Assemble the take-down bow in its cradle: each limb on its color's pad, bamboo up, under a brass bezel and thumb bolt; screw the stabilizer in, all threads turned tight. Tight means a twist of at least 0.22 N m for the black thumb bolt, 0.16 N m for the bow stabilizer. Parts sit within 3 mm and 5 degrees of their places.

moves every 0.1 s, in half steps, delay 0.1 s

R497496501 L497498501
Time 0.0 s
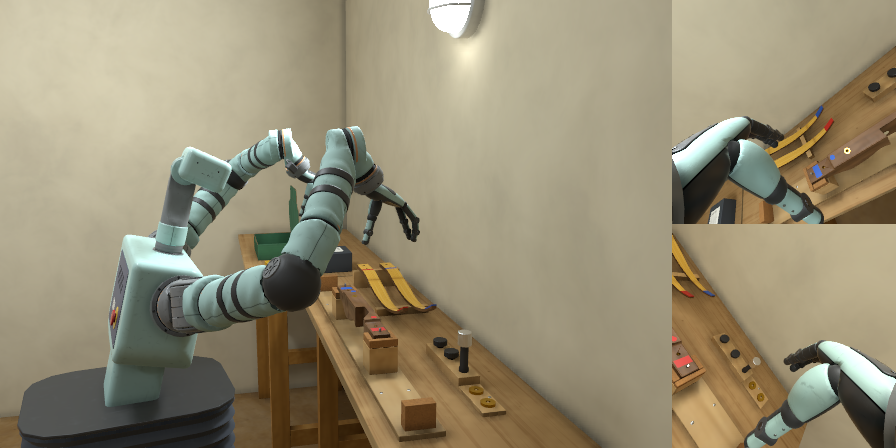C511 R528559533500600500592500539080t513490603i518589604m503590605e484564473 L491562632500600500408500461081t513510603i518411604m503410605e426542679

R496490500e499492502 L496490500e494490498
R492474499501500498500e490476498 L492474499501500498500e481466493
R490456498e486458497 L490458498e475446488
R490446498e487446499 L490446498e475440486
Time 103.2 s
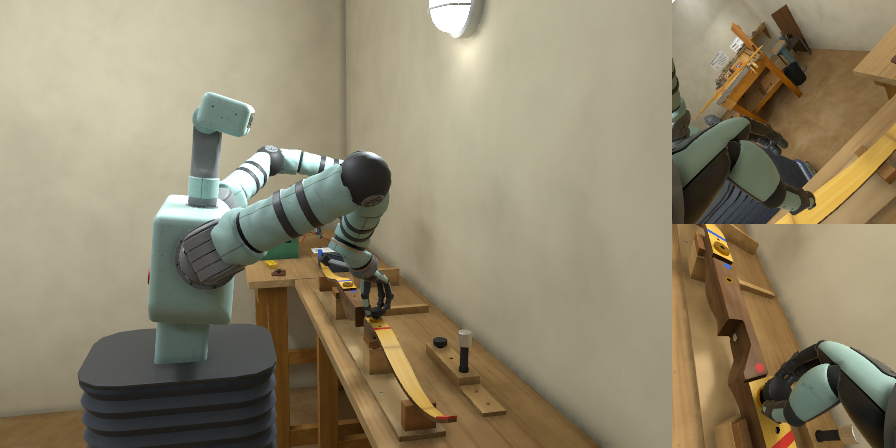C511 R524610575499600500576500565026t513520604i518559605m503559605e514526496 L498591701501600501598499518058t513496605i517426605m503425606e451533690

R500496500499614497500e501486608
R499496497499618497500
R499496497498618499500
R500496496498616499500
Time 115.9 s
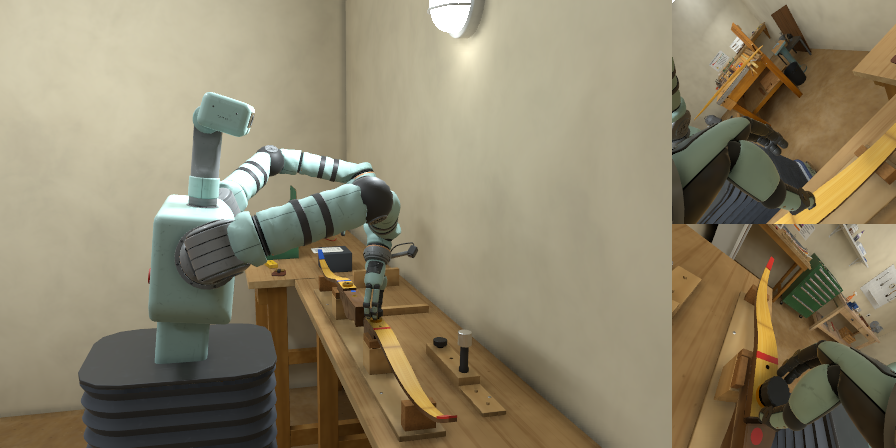C511 R525611575499600500488500401040t512513604i518566605m504566605e516536534 L498591701501600501598499518058t513496605i517426605m503425606e451533690

R499496497501388498500e489464489
R497496497500388500500
R498498499500388500500
R498498499501390498500
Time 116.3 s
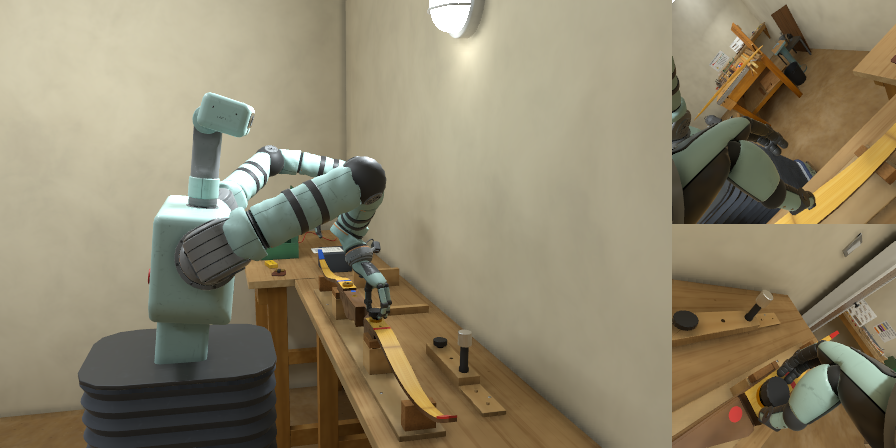C511 R525611575499600500560500420040t512513604i518566605m504566605e514529531 L498591701501600500598499518058t513496605i517426605m503425606e451533690

R496496499500390500500
R496496499502388501500
R496498499502388501500
R497498497502390501500
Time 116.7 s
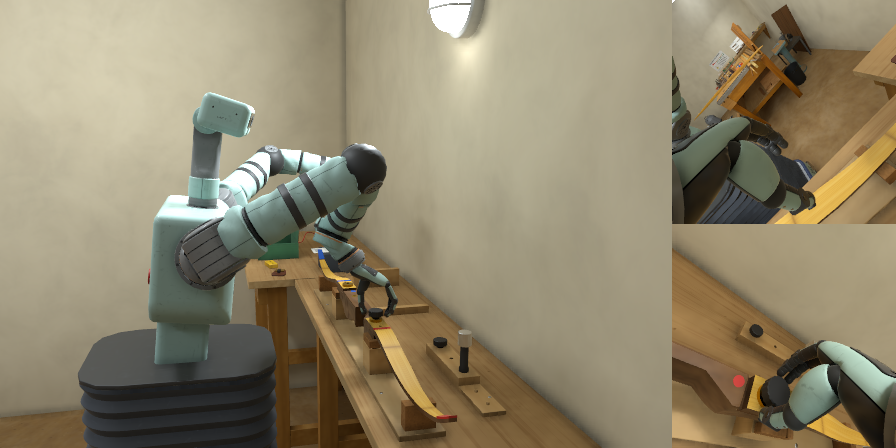C511 R525611576500600499600500493040t512513604i518566605m504566605e514524518 L498591701501600500598499518058t513496605i517426605m503425606e451533690

R500498496501390503500
R500498496501392503500
R500498496504414501500
R499496497504440501500
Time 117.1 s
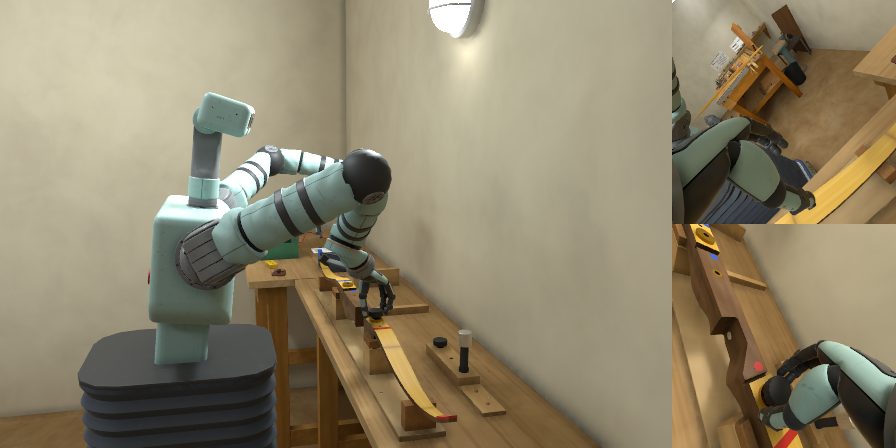C511 R524611575500600499565501576040t512513604i518566605m504566605e514526495 L498591701501600501598499518058t513496605i517426605m503425606e451533690

R501496498502468501500
hold
hold
hold
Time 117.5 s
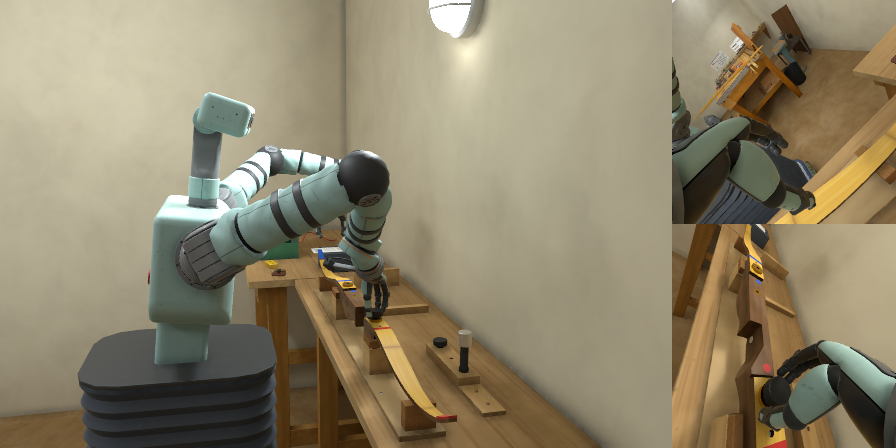C511 R524611576500600500548500588040t512513604i518566605m504566605e513525493 L498591701501600501598499518058t513496605i517426605m503425606e451533690

Rt501503500i500497500m500497500
R499498497t501505500i500495500m500495500
Ri500495500m500495500
Rt500504500i500494500m500495500
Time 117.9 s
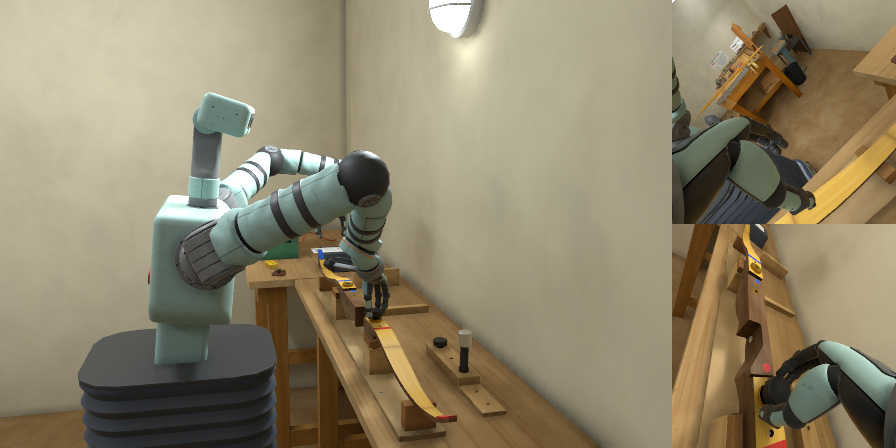C511 R524611575500600500548500588034t513516604i518562605m504562605e513526493 L498591701501600501598499518058t513496605i517426605m503425606e451533690

Rt500504500i500495500m500495500
R499498497500502500500t500504500i500499500m500500499
R497498497500508500500t500504499i500496499m500498499
R497498497500518500500t501514497i499489497m500495498
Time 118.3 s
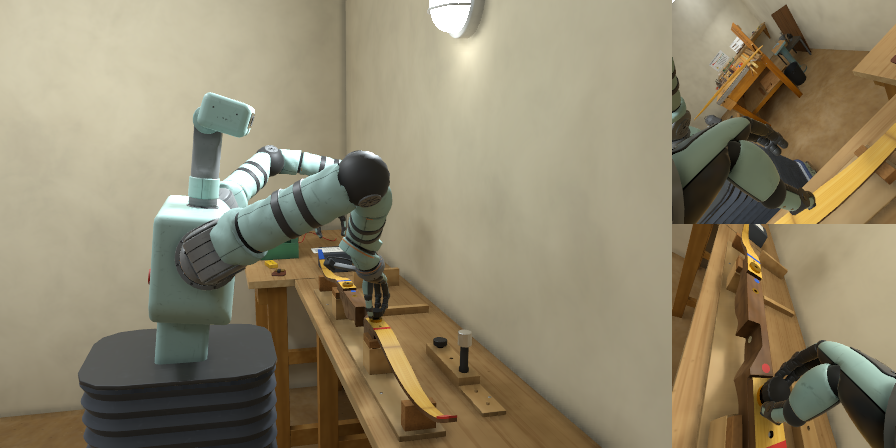C511 R524611576500600500550500587029t513518605i518560606m504560605e513526493 L498591701501600501598499518058t513496605i517426605m503425606e451533690

R499498497500538500500t502523493i499483495m500491498
R499498497500558500500t503525492i499481494m500490497
R499498497500580500500t503525491i499481494m500489497
R501498498500598500500t503525491
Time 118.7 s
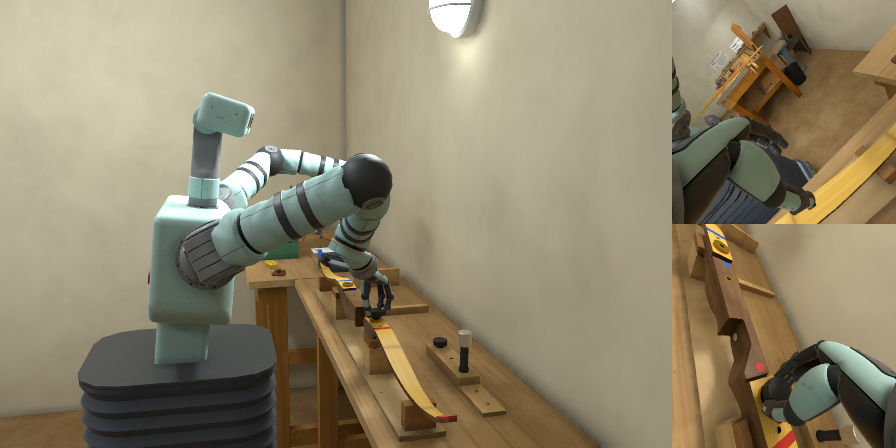C511 R524611576499600500582501558025t513520604i519558605m503559605e515527499 L498591701501600501598499518058t513496605i517426605m503425606e451533690

R499498497500606500500
R499496497498608499500
R499496497498608499500t502524492i498483494m501491497
R499498497499606497500t502522493i498485495m501492497
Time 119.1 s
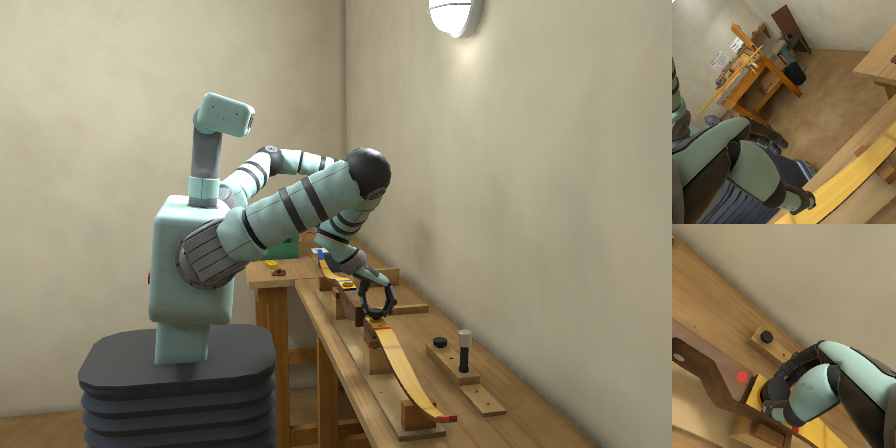C511 R525611576499600500600501490025t513520604i519557605m503558605e515526514 L498591701501600501598499518058t513496605i517426605m503425606e451533690

R498498495498606499500t502520494i499486496m501493498
R498496495498608499500t502518495i500488497
R497496497500608500500m500494498
R499498497500606500500t502517496i499489497
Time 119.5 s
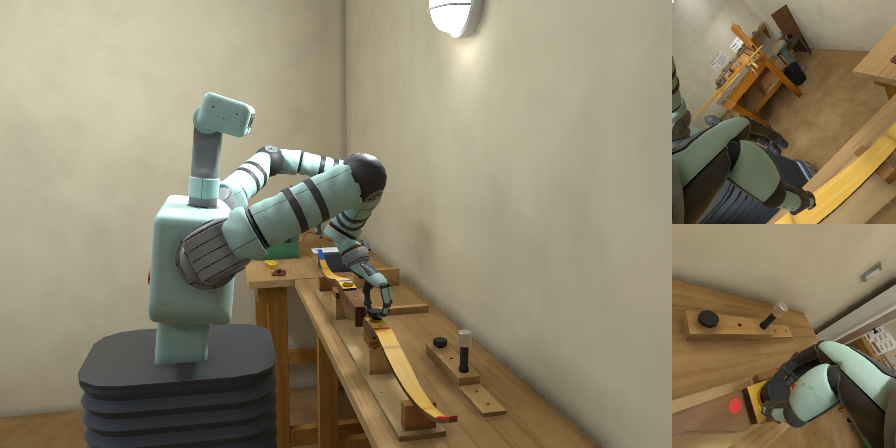C511 R525611575500600500561500420026t512519604i519557605m503559605e515529529 L498591701501600501598499518058t513496605i517426605m503425606e451533690

R499498497500604500500t502516496
R497496497500604500500t503517496
R497496497500604500500t503519495i499487496m501492498
R497498497500606500500t503521493i499485495m501492497
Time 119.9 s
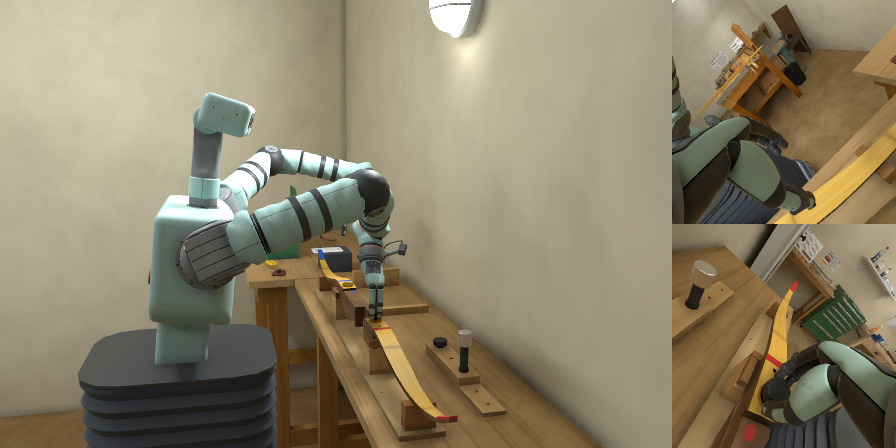C511 R525611575499600500484500401026t513519604i518558606m503559605e517537533 L498591701501600501598499518058t513496605i517426605m503425606e451533690

R496498499500606500500t503522493e525560465
R497496497498604499500
R495496496498596499500t503523493i498484495m500491497
R495498496500586500500
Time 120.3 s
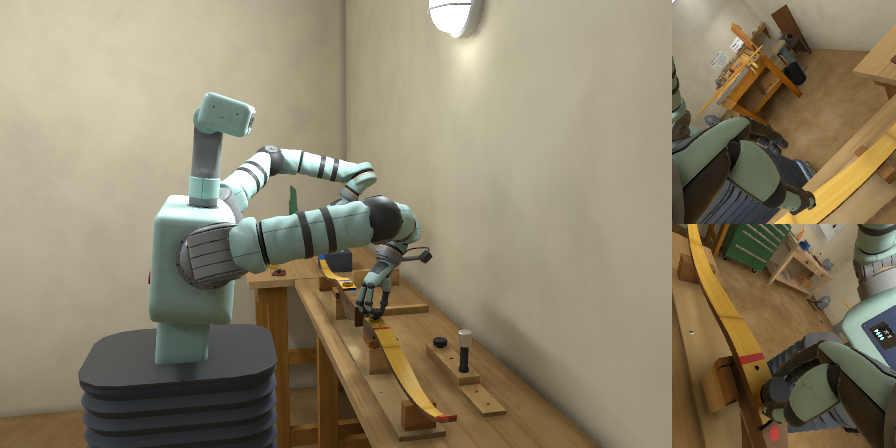C511 R525611575500600500419500442026t511520604i519557605m504559605e522549525 L498591701501600501598499518058t513496605i517426605m503425606e451533690

R495496496500574500500t505523493i498485495
R496496499500566500500t506521494i498486496m500492498
R496496500500560500500t507519494i498488496
R496496500500554500500t508518496i498489497m501493498
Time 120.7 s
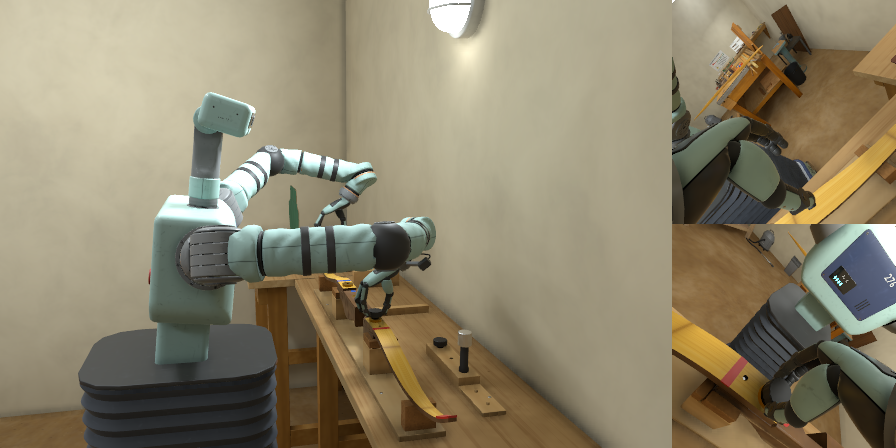C511 R525611575500600500400500493026t509520604i519557605m503559605e524558513 L498591701501600501598499518058t513496605i517426605m503425606e451533691

R496496499500550500500t508516496
R498496499502544501500t509516496i498490497m500494498
R497496501502528501500t510515497i498491498
Rt511515497
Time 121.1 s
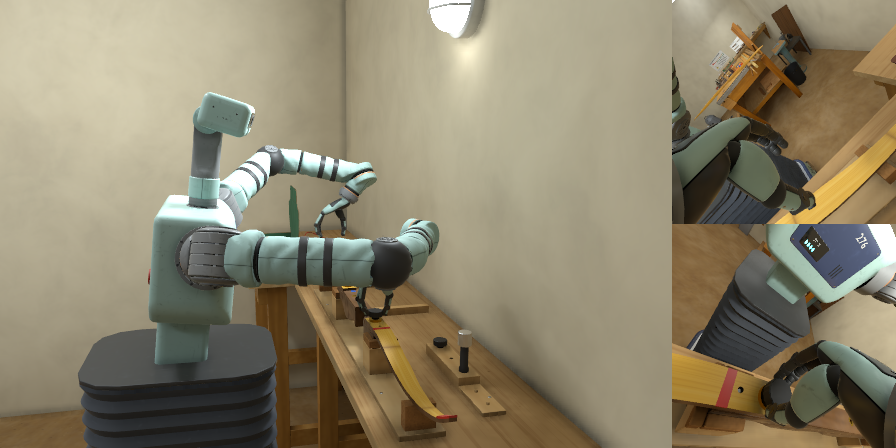C511 R524611574499600500404499527026t508519604i519556605m504559606e524564504 L498591701501600501598499518058t513496605i517426605m503425606e451533691

Rt512518495i498491497
Rt513518496
R498498499500500500500t513517496
hold
hold
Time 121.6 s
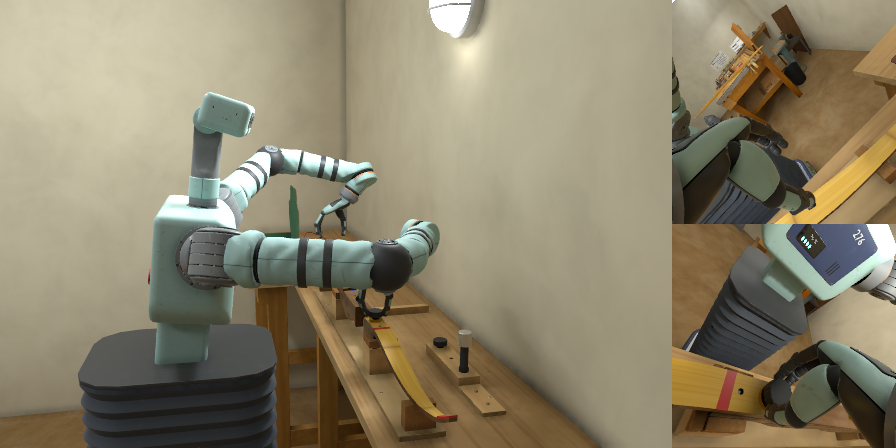C511 R524611574499600500404499528026t508519604i518556605m503559605e524565503 L498591701501600501598499518058t513496605i517426605m503425606e451533690

hold
R497496501t511515497i499492498m500495498
Rt505506499i499497499m500498499
Rt500499500i500501500m500501500
Rt500499500m500501500
Rt500499500i500502500m500502500
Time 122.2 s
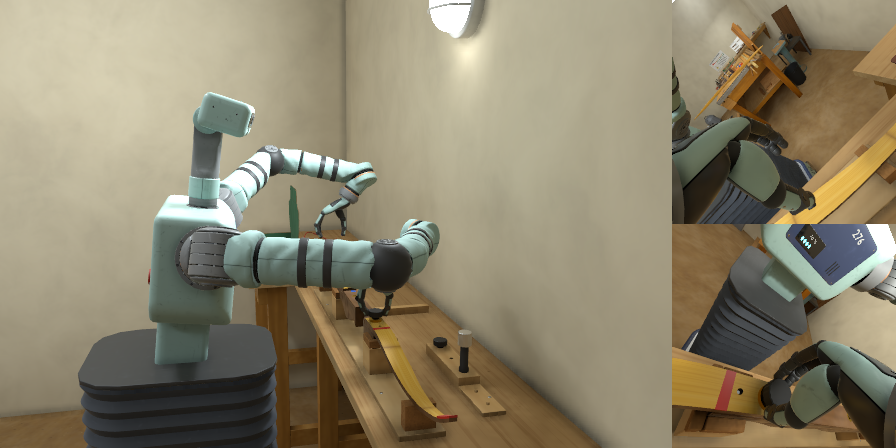C511 R524611575499600500404499528029t508517604i519558605m503560605e524565503 L498591701501600501598499518058t513496605i517426605m503425606e451533690

Rt500498500i500502500m500503500
Rt501496500i500505500m500505500
Rt503494500i499508500m500506500
Rt503496500
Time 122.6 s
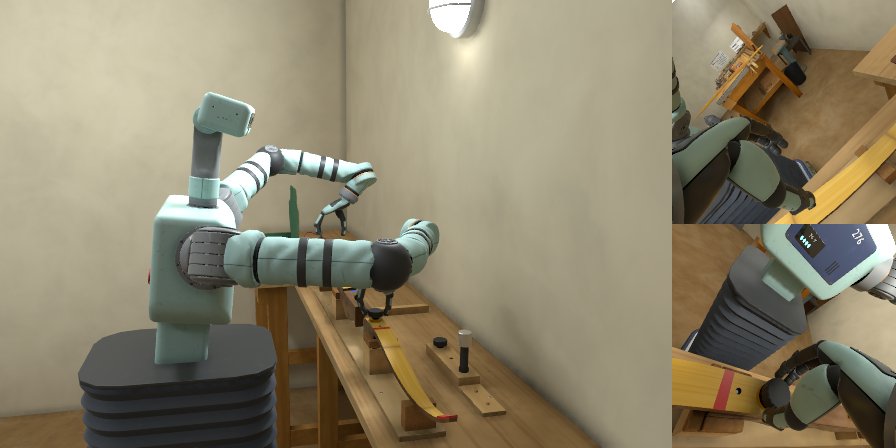C511 R524611575499600500404499528036t509514604i519562605m503564605e524565503 L498591701501600501598499518058t513496605i517426605m503425606e451533691

Rt503498500
Rt502505500i499496500m500497500
R499498497501500498500t501508500i500492500m500490500
Rt501503500i500498500m500497500
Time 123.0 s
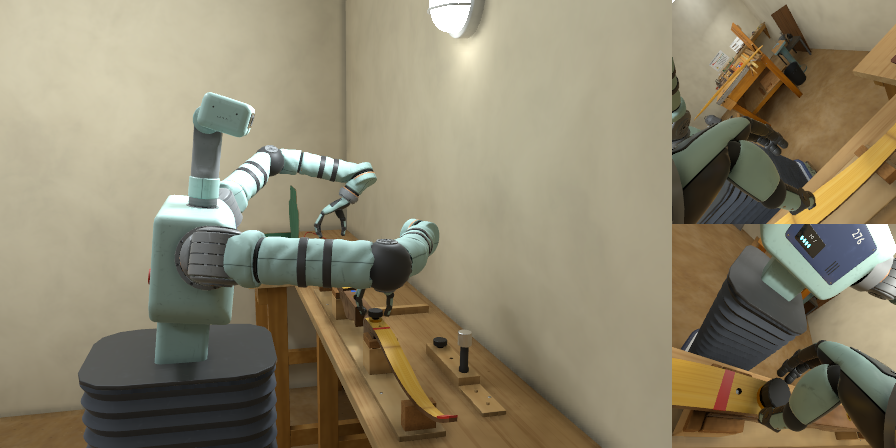C511 R524611575499600500404499528039t512513604i518564605m503565605e524565503 L498591701501600501598499518058t513496605i517426605m503425606e451533690

R497496497t501509499i500496499m500498499
Rt502518496i499490497m500496498
Rt502527492i499484495m501492497
R496496499498502499500t502526492i500485496
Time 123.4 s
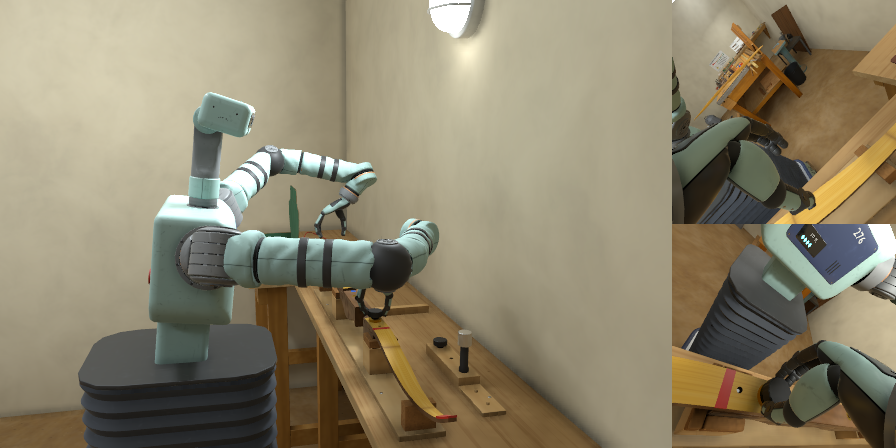C511 R524611575500600500404500528027t513520604i517559604m503559604e524565502 L498591701501600501598499518058t513496605i517426605m503425606e451533690

R496496499i500484496m500493498
R496496499500502500500m500492498
R496496499502512501500t502525491
R496496499501522498500t502526491
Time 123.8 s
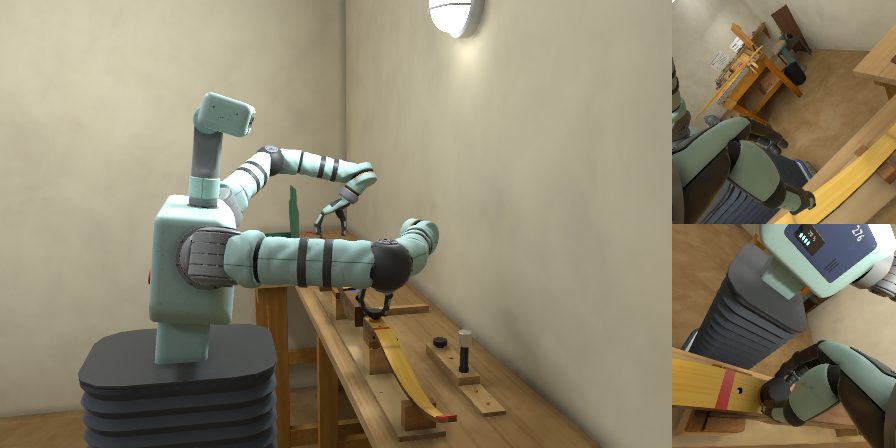C511 R524611575500600500406500533026t513520604i518558605m503559604e524566501 L498591701501600501598499518058t513496605i517426605m503425606e451533690

R496498499501526498500
R496498499500526500500
R498498499500526500500
R497498501502524501500t507524492i498487496m500493498
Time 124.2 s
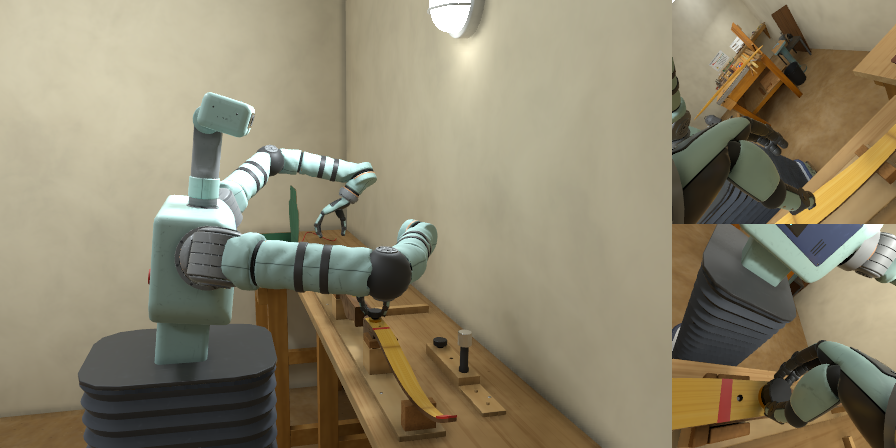C511 R524611574500600500413501549025t509520604i519557605m504560605e523567498 L498590701501600501598499518058t513496605i517426605m503425606e451533690

R497496501502514501500
Rt509523493i498490497
R499498502t510522493m500493498
Rt511521494
R498496499500500500500
Rt511521493m499494498
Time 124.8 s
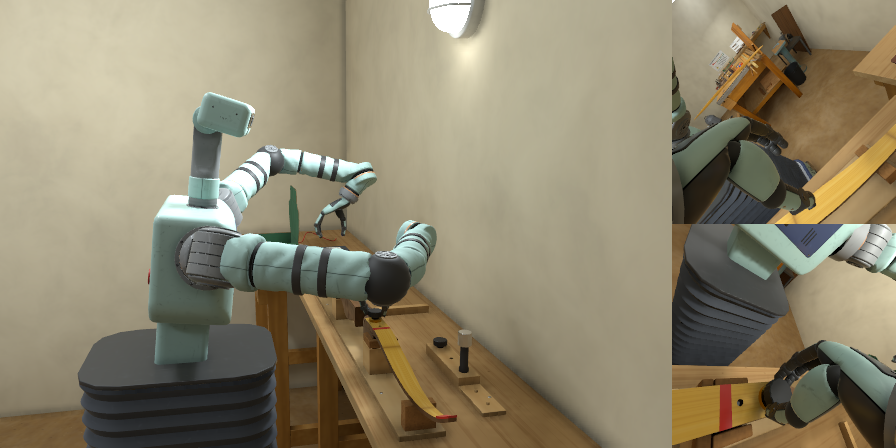C511 R524611574500600500417500555026t508519604i518557605m504560605e522569495 L498590701501600501598499518058t513496605i517426605m503425606e451533690

Rt512522493
hold
R498498499500500500500
hold
R498496499
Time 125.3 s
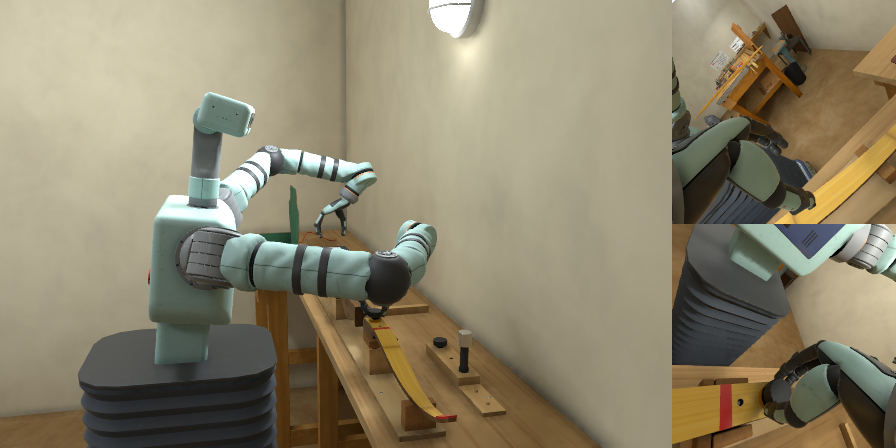C511 R524611574500600500416500554026t510520604i518557605m503560605e522569496 L498591701501600501598499518058t513496605i517426605m503425606e451533690

hold
R498498499500500500500t511521493i499490497
hold
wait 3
R498496499501504498500t506512497i499494498m500496499
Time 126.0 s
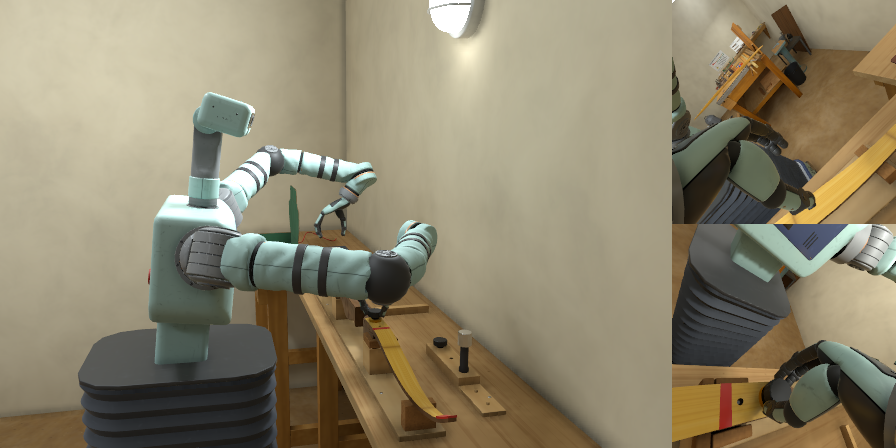C511 R524611574499600500415500553026t512520604i518557605m503560605e523569496 L498591701501600501598499518058t513496605i517426605m503425606e451533690

R499496502501506498500t500501500i500499500m500499500
Rt500499500i500501500m500501500
Rt500499500i500502500m500502500
R498498499t500499500i500502500m500502500
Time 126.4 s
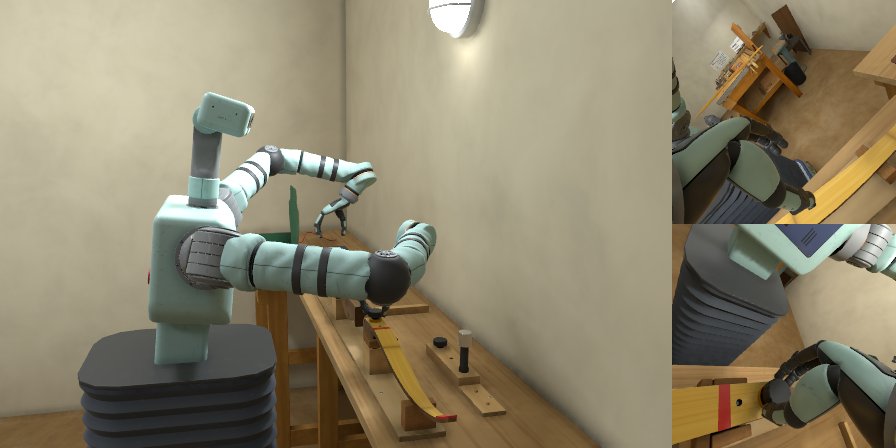C511 R524611575500600500417500555030t511517604i519559605m503561605e522569496 L498591701501600501598499518058t513496605i517426605m503425606e451533690

Rt500498500i500502500m500503500
Rt501493500i500508500m500507500
Rt501493500i499507500m500505500
Rt501496500
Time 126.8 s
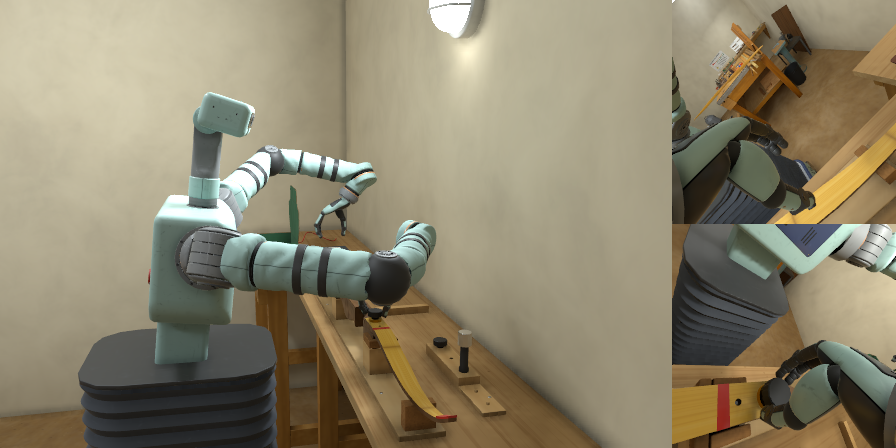C511 R524611575500600500417500556039t512513604i519564605m503566605e522569495 L498591701501600501598499518058t513496605i517426605m503425606e451533690

hold
R499496497500498500500i500501500
R499490497500494500500
R499484497500486500500
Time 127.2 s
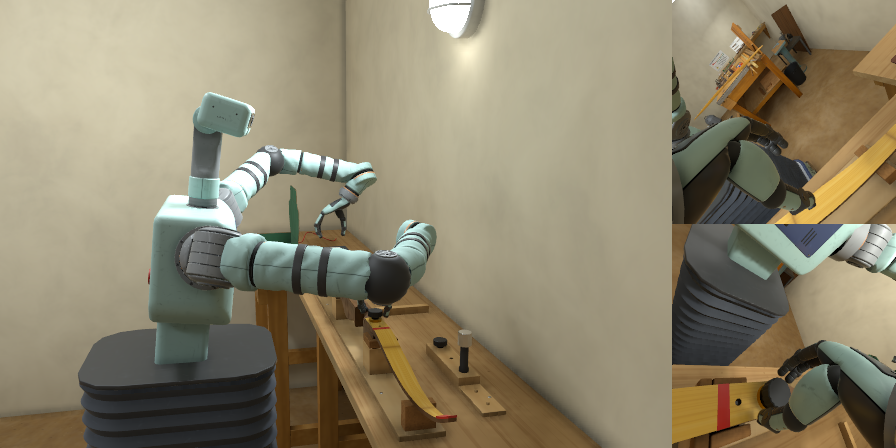C511 R524610575500600500416500554044t512511604i518567605m503568605e523568496 L498591701501600501598499518058t513496605i517426605m503425606e451533690

R500476500500468500500
R504470501500450500500
R508472501500430500500
R512476503501414498500
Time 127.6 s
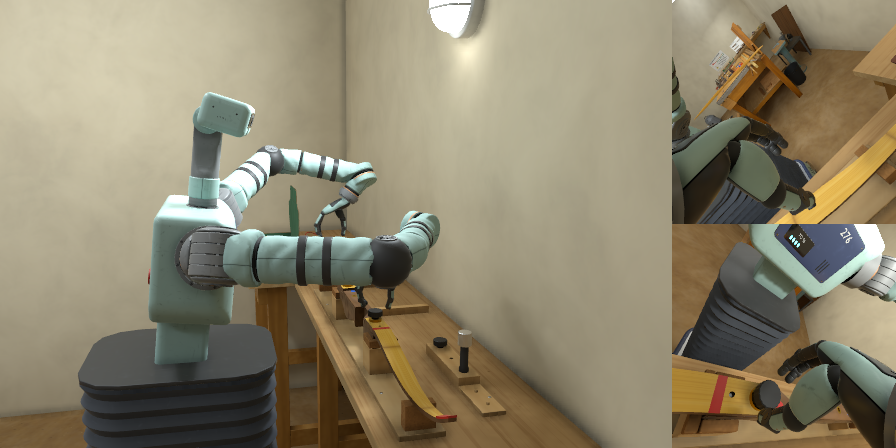C511 R525606575500600500404500528044t512511604i518567605m503568605e524563502 L498591701501600501598499518058t513496605i517426605m503425606e451533690

R516478504499402497500
R516480504498398499500
R517484505498398499500
R522488504499398497500
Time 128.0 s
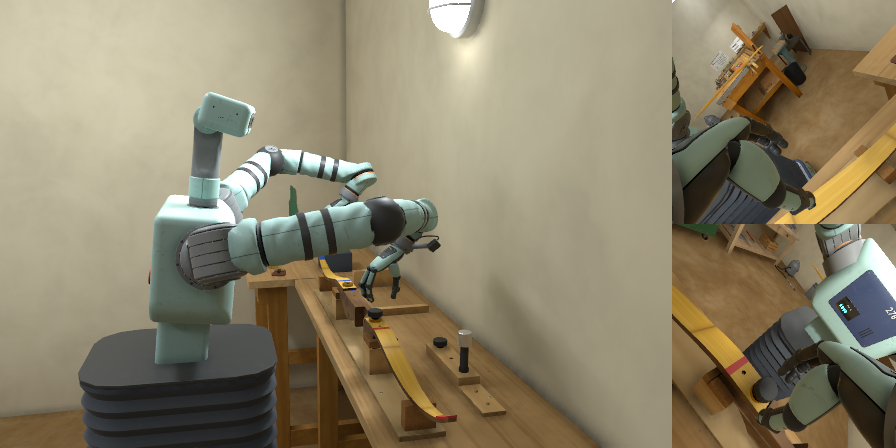C511 R529602577499600500415500447044t512511604i518567605m503568605e521545526 L498591701501600501598499518058t513496605i517426605m503425606e451533691

R526490506501396498500
R528494505499394497500
R530496505499394497500
R532498506499396497500
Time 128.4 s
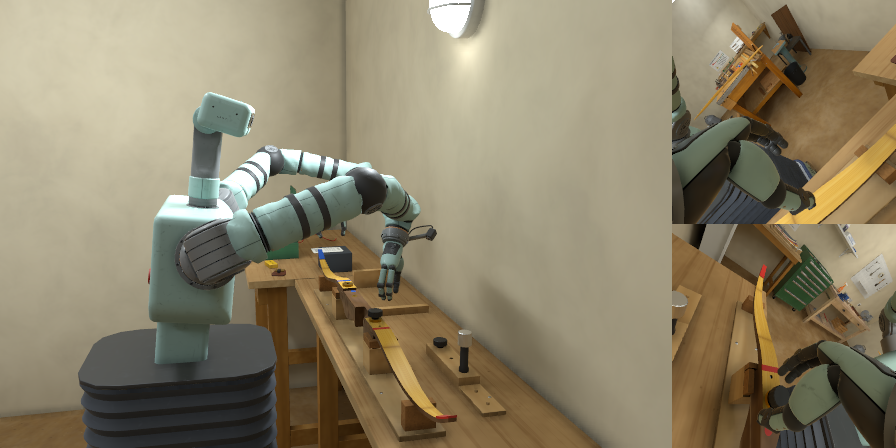C511 R536601579499600500477500403044t512511604i518567605m503568605e514534538 L498591701501600501598499518058t513496605i517426605m503425606e451533690

R534500507501396498500
R538504508501394498500
R541508510501394498500e508492469
R545514511501396498500
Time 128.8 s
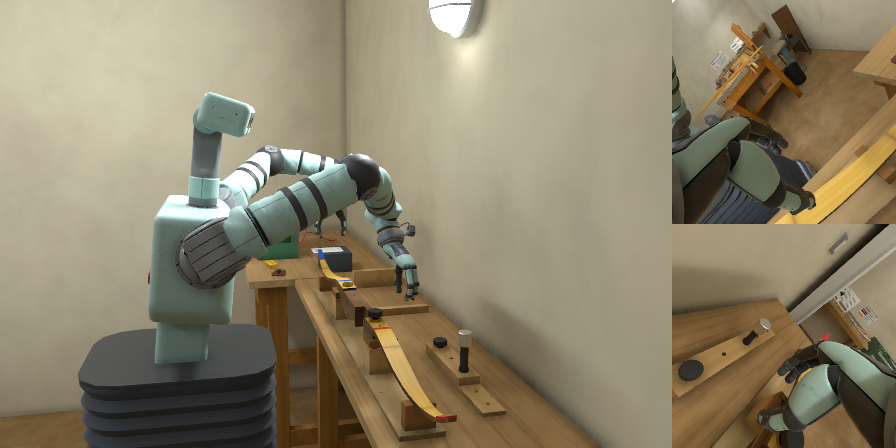C511 R544602581499600500553500415044t512511604i518567605m503568605e513529535 L498591701501600501598499518058t513496605i517426605m503425606e451533690

R549522513501398498500
R548530515503400499500
R546544514503408499500
R545558511503416499500
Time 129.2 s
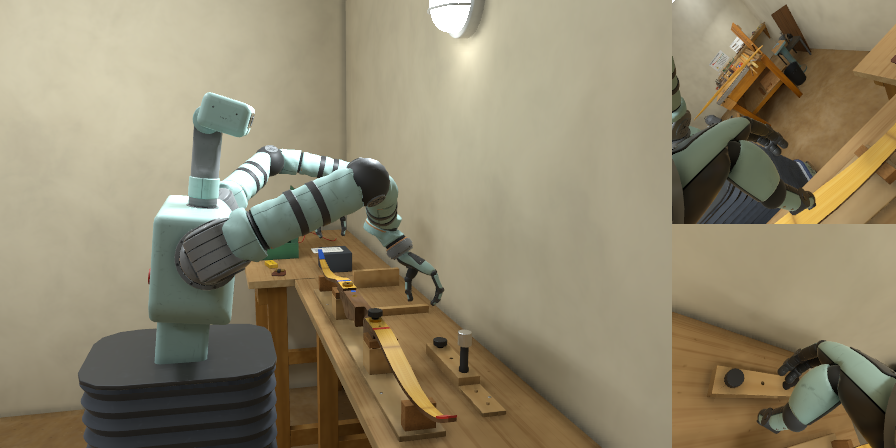C511 R554608584500600499594500465044t512511604i518567605m503568605e516531527 L498591701501600501598499518058t513496605i517426605m503425606e451533690

R539570509503430499500
R531572508503446499500
R523556507502462501500
R514536503502476501500
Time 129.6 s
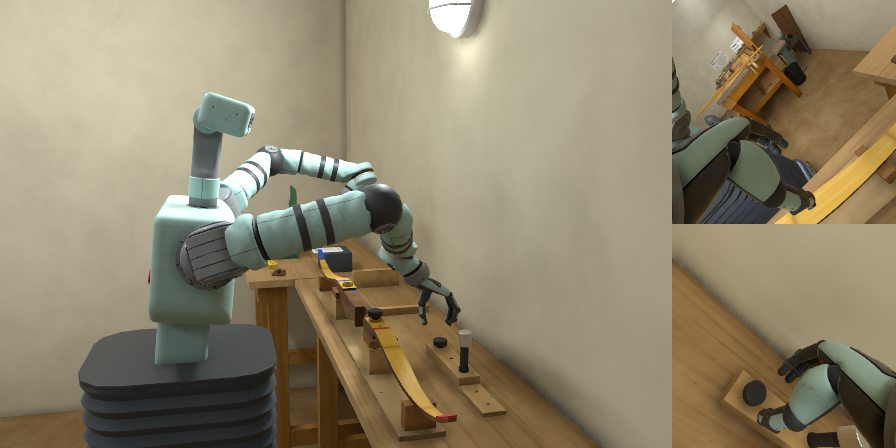C511 R563623587500600499599500515044t512511604i518567605m503568605e522544520 L498591701501600501598499518058t513496605i517426605m503425606e451533690

R504516500503488499500
hold
R496498499
hold
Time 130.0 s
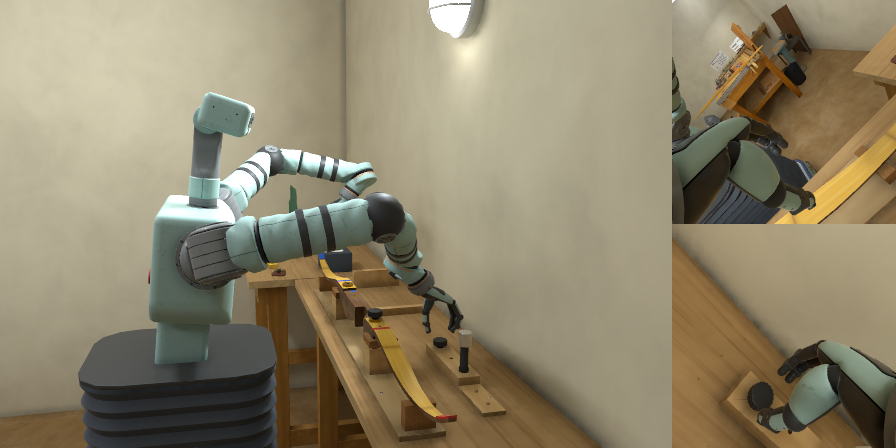C511 R564626587500600499598500520044t512511604i518567605m503568605e522546519 L498591701501600501598499518058t513496605i517426605m503425606e451533690

hold
hold
R499502497502500501500
R499510497
R499518497
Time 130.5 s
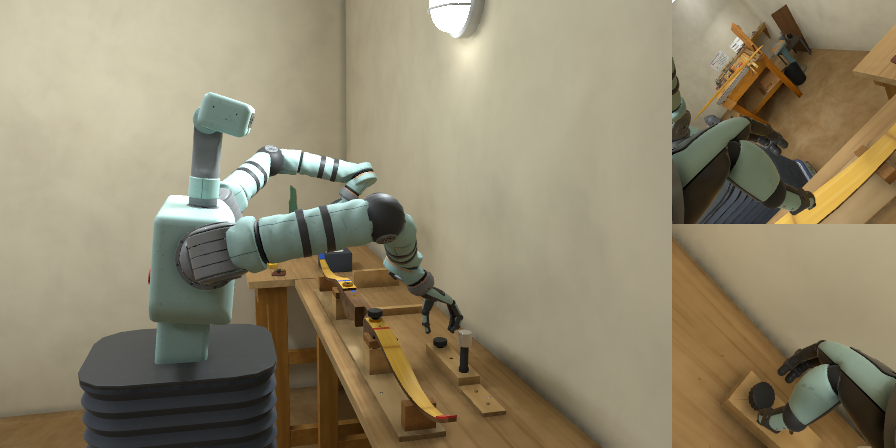C511 R564626587500600500598500520044t512511604i518567605m503568605e522547519 L498591701501600501598499518058t513496605i517426605m503425606e451533690

R500522500
R500522500502500501500
R498518499
R497512497
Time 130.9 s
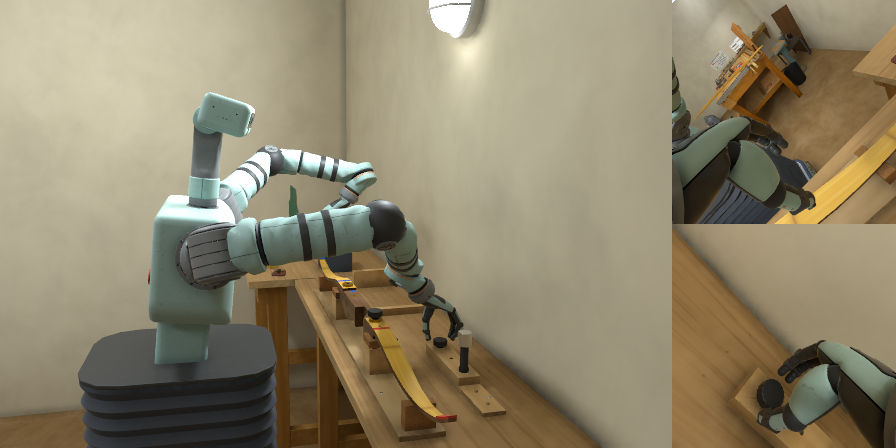C511 R564631588500600500598500520044t512511604i518567605m503568605e523550519 L498591701501600501598499518058t513496605i517426605m503425606e451533690

R497506497
hold
hold
hold
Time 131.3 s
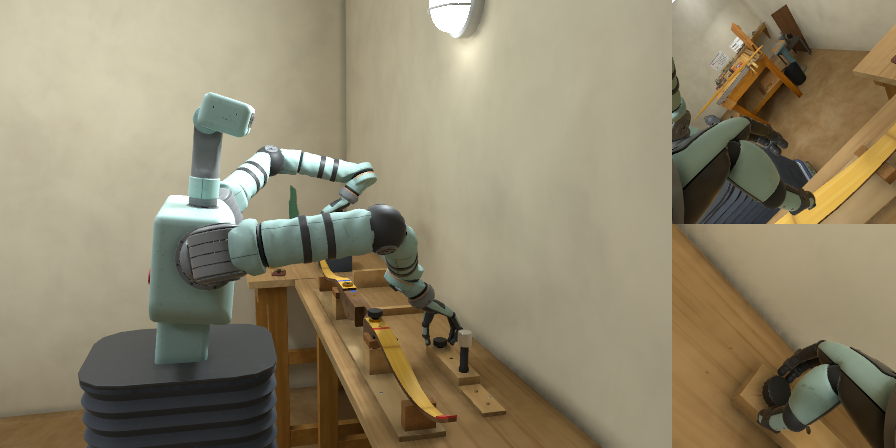C511 R564634588500600501598500520044t512511604i518567605m503568605e523552520 L498591701501600501598499518058t513496605i517426605m503425606e451533690

hold
Rt500503500i500498500m500497500
Rt500505500i500495500m500495500
Rt500505500
Rt500505500i500495500m500495500
Rt500504500i500496500m500495500
Rt500504500i500496500m500495500
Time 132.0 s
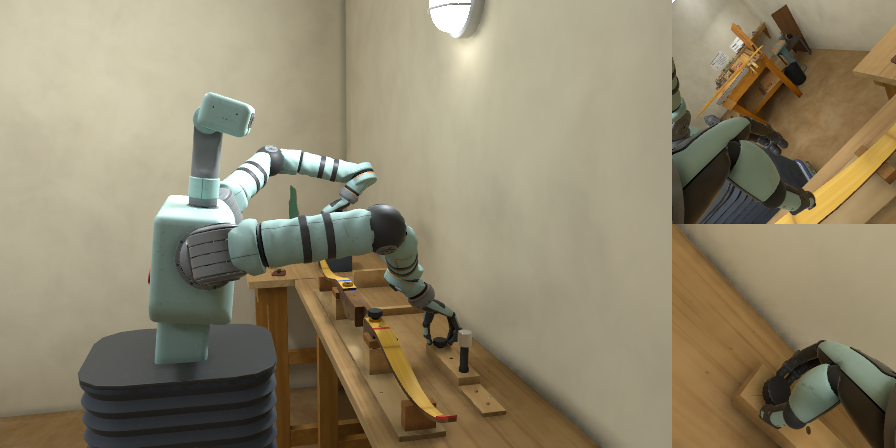C511 R564634588500600501598500520034t512516604i518562605m503562605e523552520 L498591701501600501598499518058t513496605i517426605m503425606e451533690

Rt500504500i500496500m500495500
Ri500499500m500499500
Rt501511498i500495499m501497499
Rt502518495i499490497m501495498
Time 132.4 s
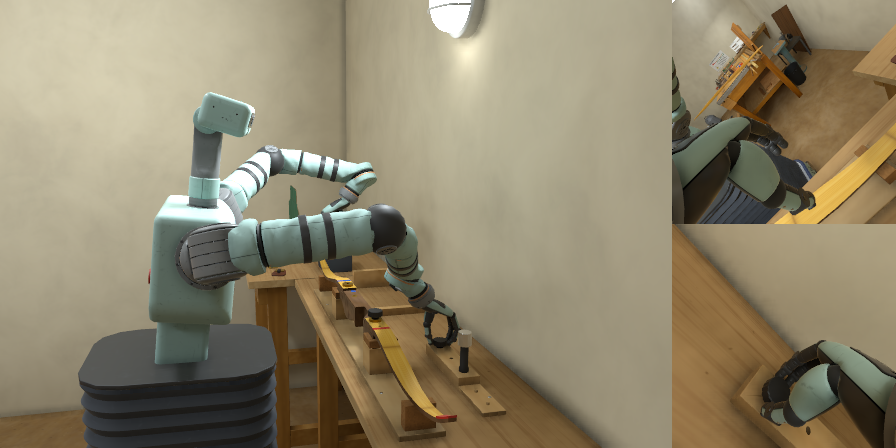C511 R564634588500600501598500520029t512518605i518560605m503559606e523552520 L498591701501600501598499518058t513496605i517426605m503425606e451533690

Rt502519495i499488497m500494498
Rt501520494i499487496m500491497
hold
Ri500487497
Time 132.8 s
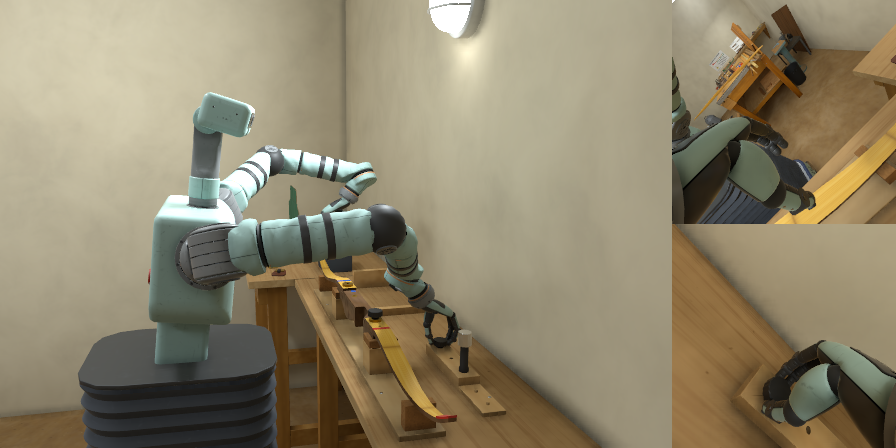C511 R564634588500600501598500520026t513520604i517559605m503559605e523552520 L498591701501600501598499518058t513496605i517426605m503425606e451533690

hold
R499496497
R499492497
R499486497
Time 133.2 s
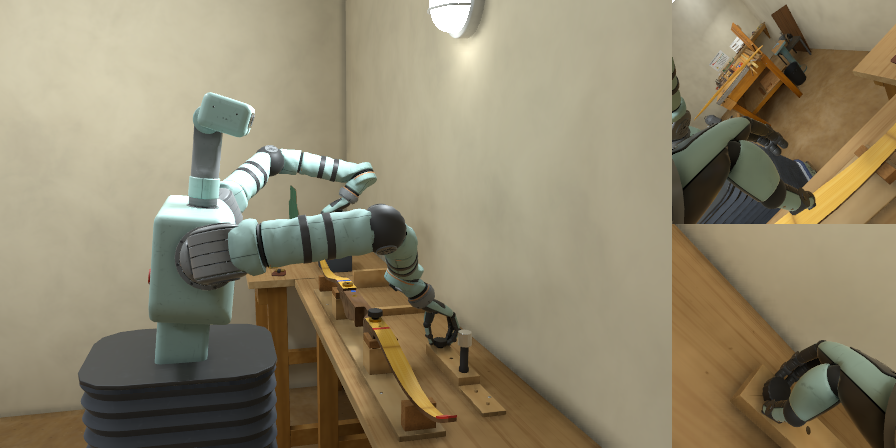C511 R564633588500600501598500520026t513520604i518558605m503559605e523552520 L498591701501600501598499518058t513496605i517426605m503425606e451533690

R499478497
R497470497
R497458497500498500500
R494446500
